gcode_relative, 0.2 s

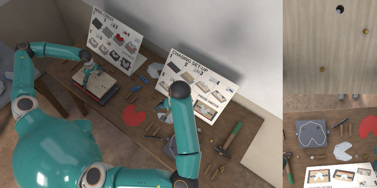R 410 -305 380, 0 2 -100, 1 100 2, 126, tips 0 -75 146, 12 74 147, -12 74 147. L 439 272 79, 0 1 -100, -100 0 0, 126, tips 0 85 139, 12 -83 141, -12 -83 141. Base. Camera 60 -440 1266, 35 30 -88, 62 -78 -2

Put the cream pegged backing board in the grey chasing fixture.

T2 G91 G1 X0.2 Y0.2 Z-3.9 A0.0 B0.0 C0.0 S125.6
